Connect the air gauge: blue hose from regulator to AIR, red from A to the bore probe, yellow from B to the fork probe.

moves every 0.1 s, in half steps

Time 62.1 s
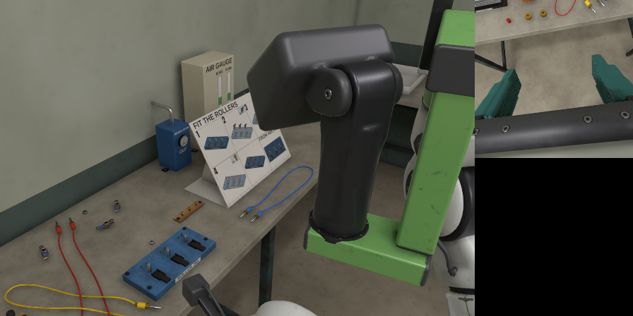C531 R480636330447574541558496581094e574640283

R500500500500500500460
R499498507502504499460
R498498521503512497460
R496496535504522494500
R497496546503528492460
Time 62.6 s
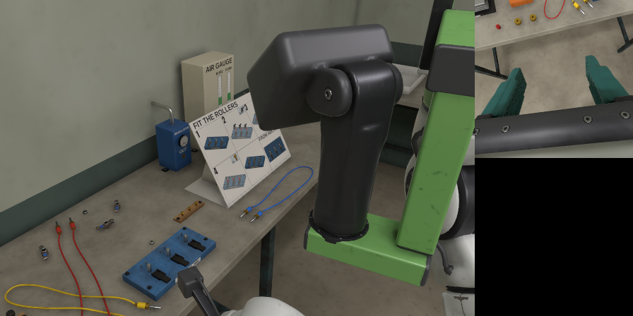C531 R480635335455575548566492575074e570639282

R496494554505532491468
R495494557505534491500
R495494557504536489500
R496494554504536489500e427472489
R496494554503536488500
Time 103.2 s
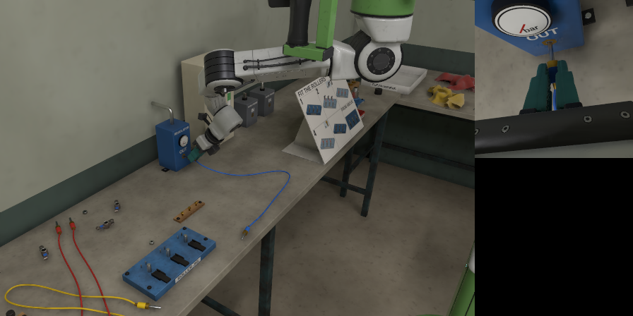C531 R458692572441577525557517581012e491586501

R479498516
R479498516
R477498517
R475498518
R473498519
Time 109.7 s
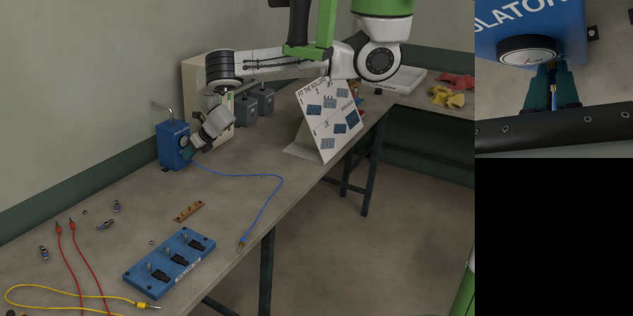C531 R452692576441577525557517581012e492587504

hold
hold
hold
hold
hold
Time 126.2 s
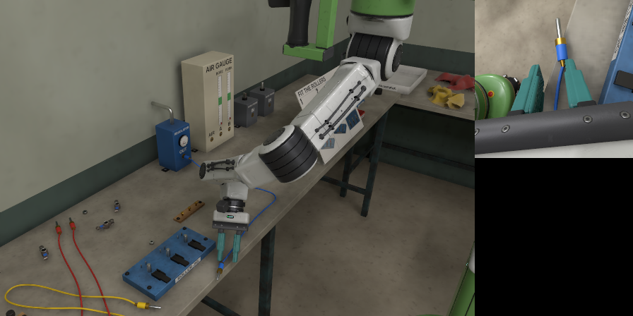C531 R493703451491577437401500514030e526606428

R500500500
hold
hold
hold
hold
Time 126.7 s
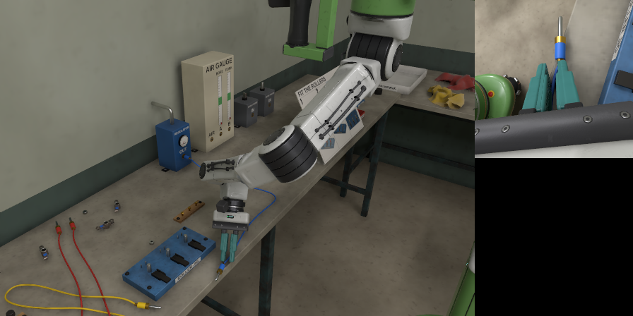C531 R493703451491577437401500514008e526606428

hold
hold
hold
hold
hold
R502478505502502499500
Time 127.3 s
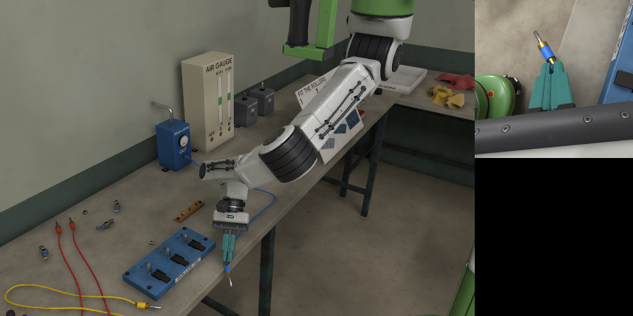C531 R493703451491577437401500514003e526606428

R505456515502506499500
R509442529500510500500
R516444545500514500500
R524446566500520500500
R532448584500526500500
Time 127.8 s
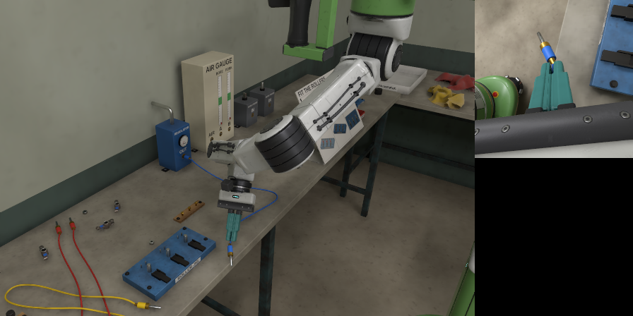C531 R497690460484578439403500524003e523600428

R534450594499530498500
R533452597499530498500
R534456599500532500500e436490573
R534460599500536500500e419468596
R533466593498538501500e417462612
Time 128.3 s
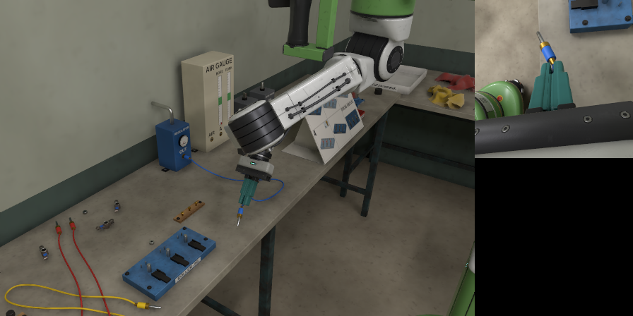C531 R505678486468578446414500551003e508597444

R531472587498538501500e428464621
R528480582500538500500e444472618
R527486578500538500500e454476617
R525488574500538500500e467486607
R525488574500538500500e475484610
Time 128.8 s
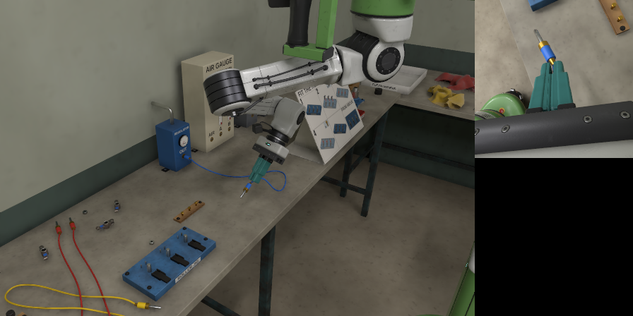C531 R513673507450577460437500578003e493590474

R525488574500538500500e481480614
R528488575500540500500e490486608
R527488573500540500500
R523490575500538500500
R519496575500538500500
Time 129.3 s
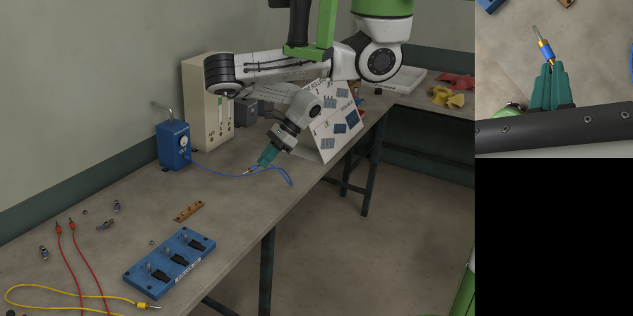C531 R519670526440577480468500595003e491587500

R516502574500540500500
R512506574501540502500
R505510574501538502500
R501516574500538500500
R498522573500540500500
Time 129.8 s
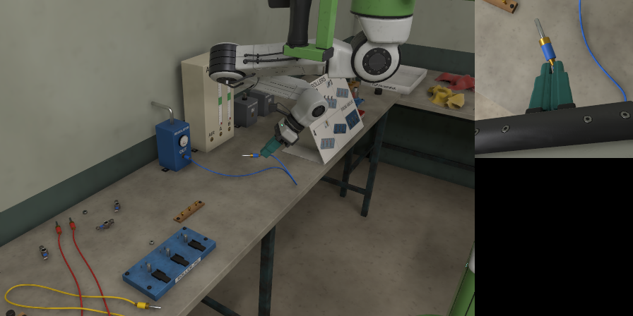C531 R522672544436577499498500600003e494585516

R498524573500540500500e506494528
R496524574500540500500e506494524
R496524574502540499500
R496526574502540499500
R494528573500538500500
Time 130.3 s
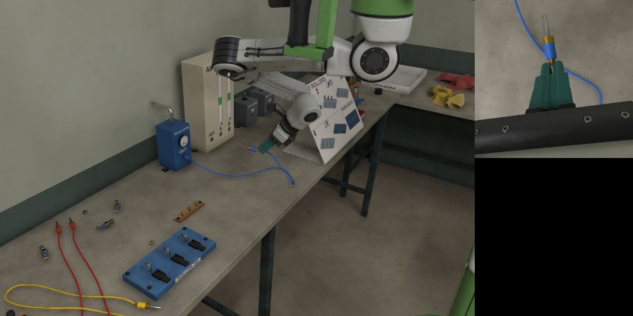C531 R521679565440576524537500593003e496583524

R491532572500538500500
R482540572502536499500
R472548568502532499500e500516496
R464556560499526498500e497530484
R460558551499520498500e497544475
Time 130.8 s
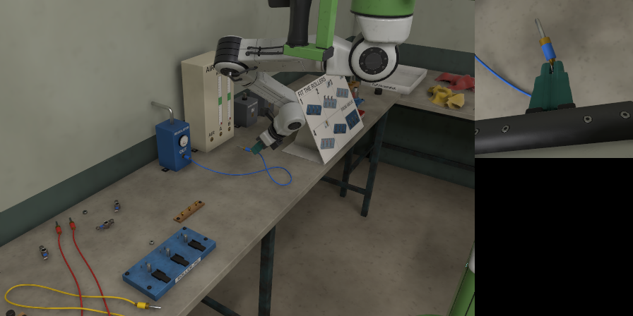C531 R515690583450577540563500578003e497585526

R465550538500514500500e498548470
R473542523502508499500
R484536514502504499500
R489530509
R495518504
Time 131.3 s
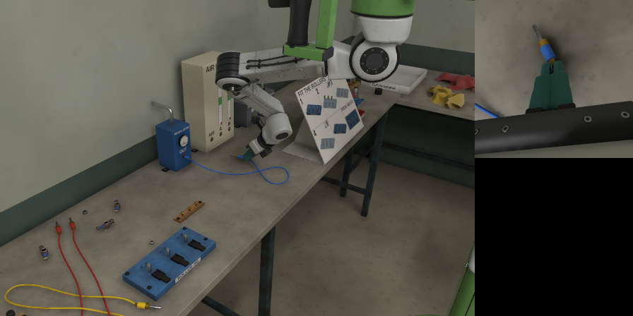C531 R508701590453577544568500573003e497594523

hold
R499500498
hold
hold
hold
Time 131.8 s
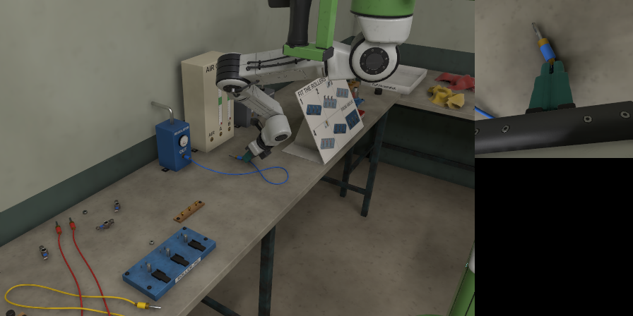C531 R508702590453577544568500573003e498595523

hold
hold
hold
hold
hold
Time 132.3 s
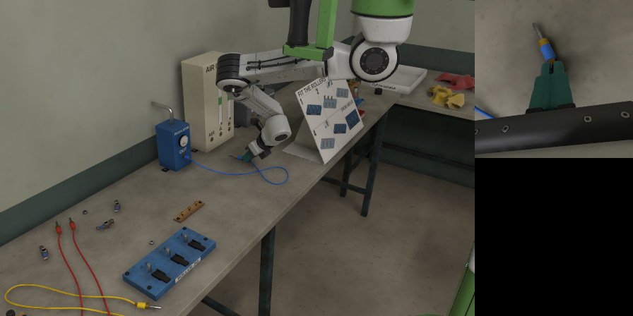C531 R508702590453577544568500573003e498595523

R500500500500500500527
hold
hold
hold
hold
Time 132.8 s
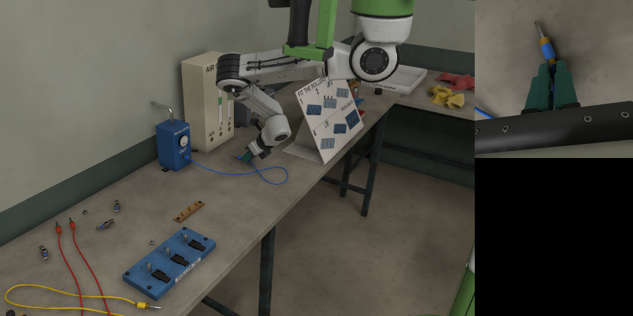C531 R508702590453577544568500573014e498595523

hold
hold
hold
hold
R498498501500496500500
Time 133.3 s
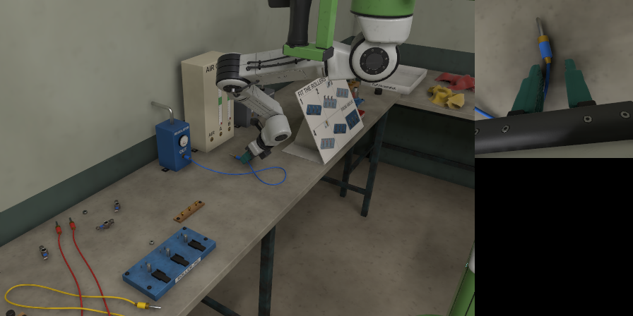C531 R508702590453577544568500573030e498595523

R497498503500490500500
R495498504500486500500
R495498504500486500500
R495498504500486500500
R495498504500488500500
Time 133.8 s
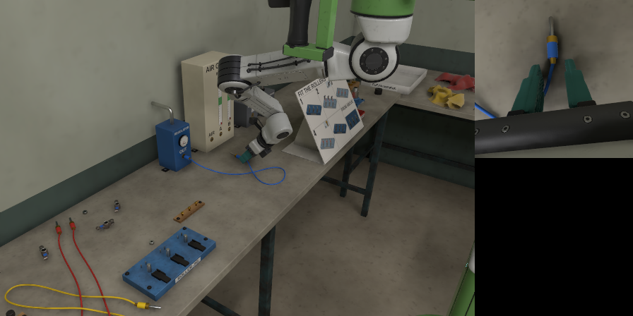C531 R507702591449577539560500580030e499597525

R495498504500488500500
R497498503500486500500
R495498504500486500500
R495498504500486500500
R495500502498486501500
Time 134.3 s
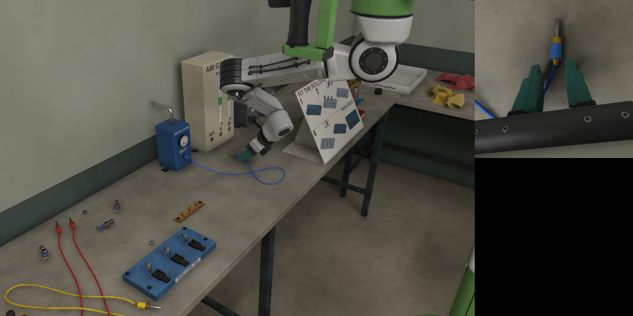C531 R505702592445577532550500587030e500599526

R494500505500486500500
R484502509500490500500
R476504511500494500500
R482502508
R493500503
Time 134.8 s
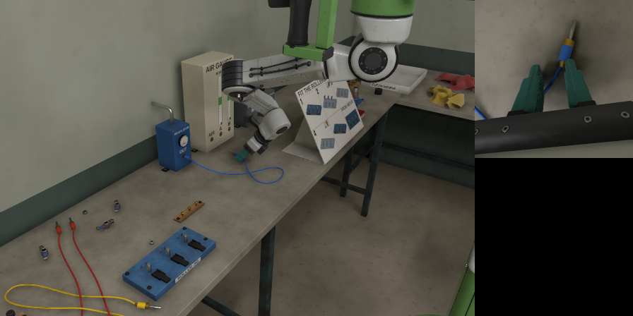C531 R502703594442577527543500590030e501600528

hold
R500498500501500502470
hold
hold
R500500500
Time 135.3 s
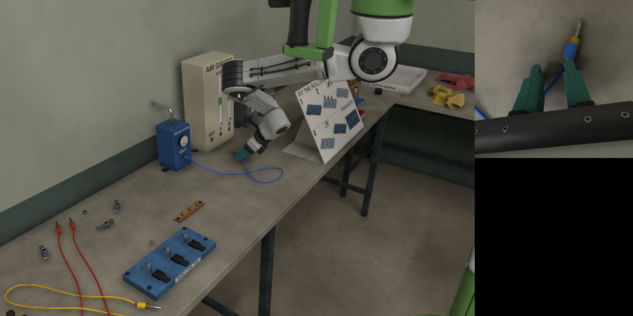C531 R501702594442576528543500590024e501600528

hold
hold
hold
hold
hold
hold
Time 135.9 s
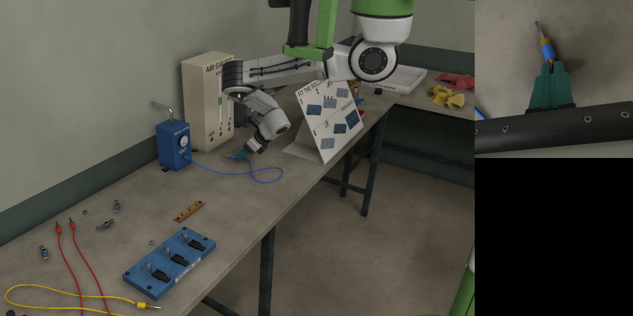C531 R501702594442576528543500590003e501600528

R495498502500506500500
R490496507500512500500
R486494508500514500500
R486496508500514500500
R484496509500516500500
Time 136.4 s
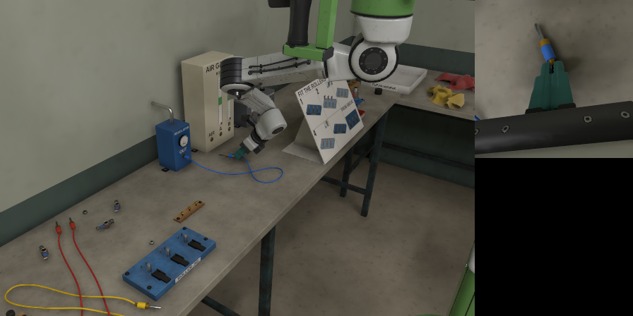C531 R499702595444576533551500586003e500598527

R484494509500516500500
R484494509500516500500
R486498508500514500500
R486500508500514500500
R486500508500516500500
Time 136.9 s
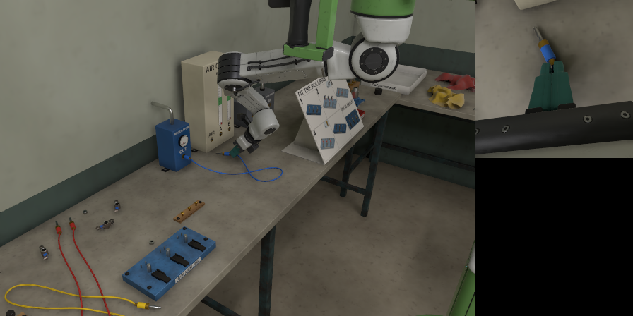C531 R495701598449577540562500578003e498594525

R486500508502516499500
R486502508502516499500e494502483
R486504508500514500500e495508478
R486504508500514500500e496508482
R489502509500514500500
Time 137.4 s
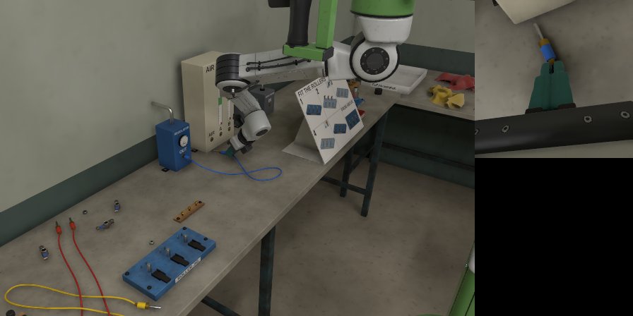C531 R491702600455577546572500569003e497594522

R490500507500514500500
R493500503
hold
hold
hold
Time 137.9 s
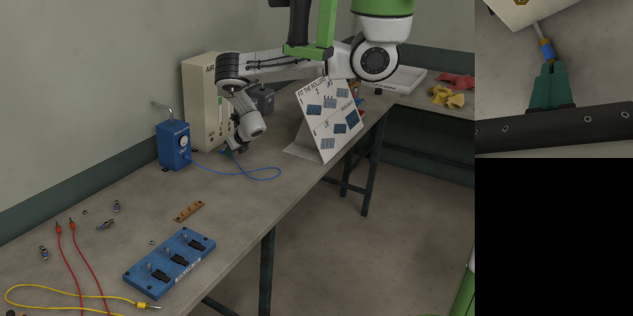C531 R490702601458576549576500565003e497593521

R500500500500500500523
hold
hold
hold
hold
hold
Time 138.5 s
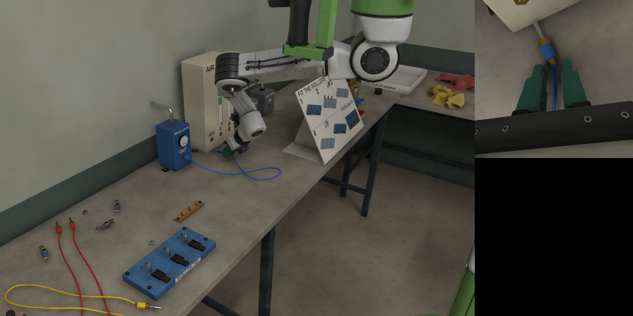C531 R490702601458577549576500565026e497593522

hold
hold
R500498500500498500500
R497498503500492500500
R496500506500488500500
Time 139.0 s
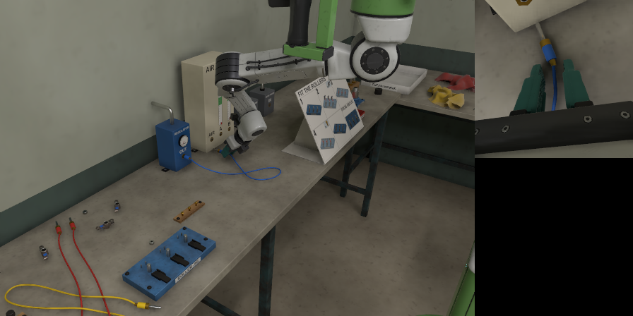C531 R489702601457577548574500567026e497594522

R494500507500486500500
R494498505500486500500
R494498505500486500500
R494498505500486500500
R494498507500486500500
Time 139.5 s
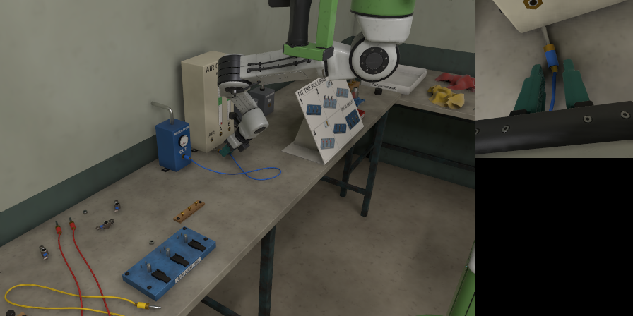C531 R488702603451577542565500576026e498596525

R494498507500484500500
R494500507500484500500
R488500508500488500500
R478500514500492500500
R478500514
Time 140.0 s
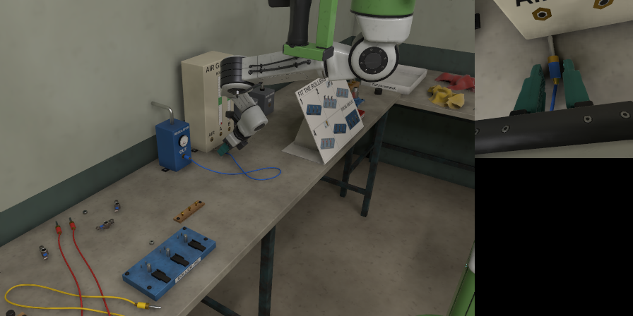C531 R484702606447577536556500583026e500598528

hold
R499500503
hold
R500500500500500500473
hold
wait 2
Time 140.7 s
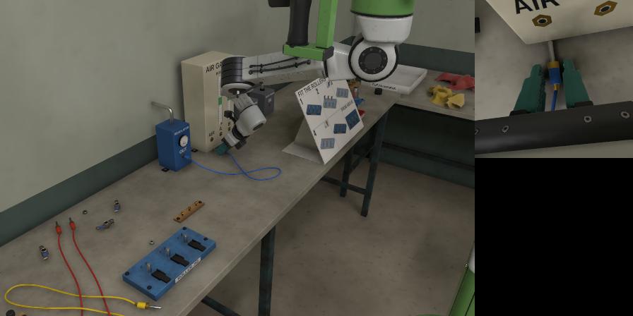C531 R483703606447577536556500583026e500598529

hold
hold
hold
hold
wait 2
R506484495
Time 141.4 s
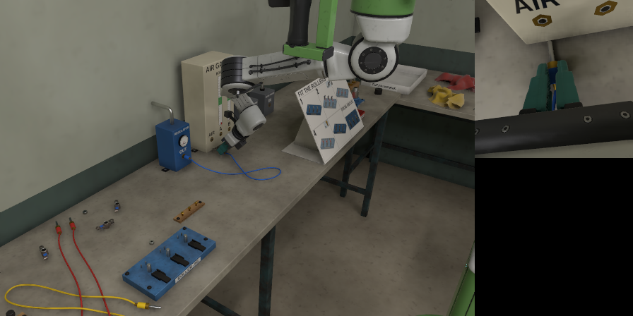C531 R483703606447577536556500583012e500598529

R514470492
R514456492499500498500
R510452493
R503454497498502496500
R501464497
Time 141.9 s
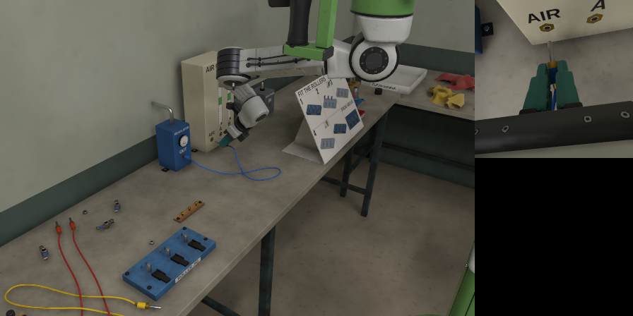C531 R486693604448578536557500582012e497590526

R500480500
R500492500
hold
hold
hold
R492504506497500499500
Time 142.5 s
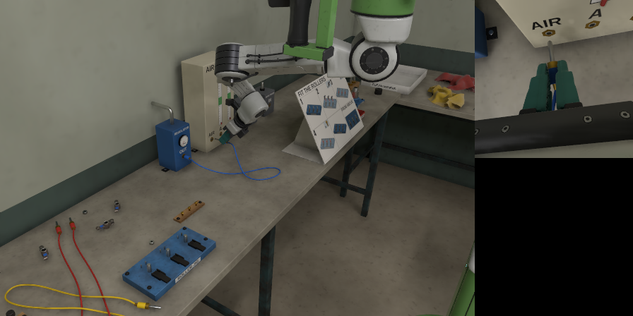C531 R486690604449578536557499582012e497588525

R485508511
R483506512
R487502510
R485498511
R482498513
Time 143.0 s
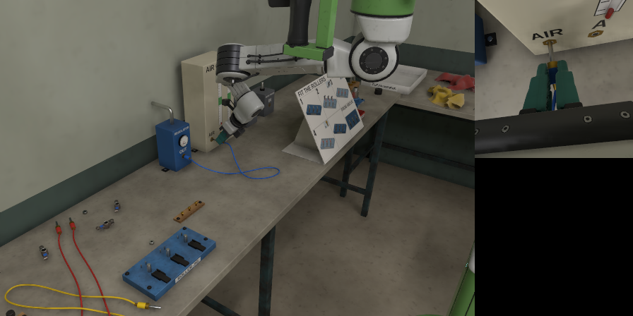C531 R482691607450579535557500582012e498589527

R476496515
R478498514
R472496520
R469496523
R470494520
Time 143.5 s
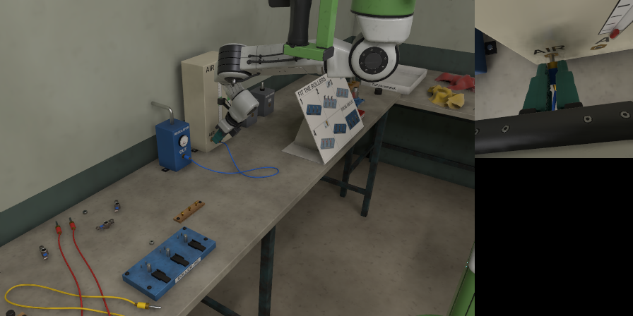C531 R478692610451580534557500582012e499589529

R473492519
R480492514
R486492508504500505500
R492492506
R498492501e499494503
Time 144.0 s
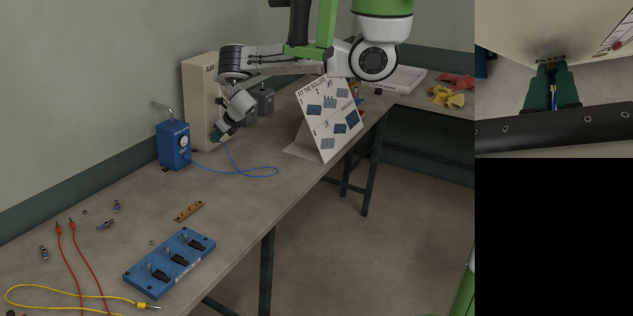C531 R476692611451580534557500582012e499590529

R504492498
R506494495
hold
hold
R504496498500500500518
